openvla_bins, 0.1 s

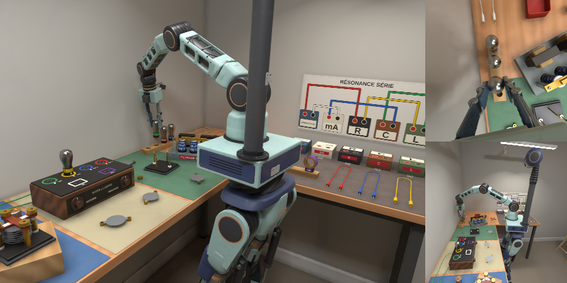R -286 -92 1572, 6 87 49, 91 15 -38, 39. Base. Camera 536, 3 -95 -30

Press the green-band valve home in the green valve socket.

128 111 120 128 125 127 52 128 128 128
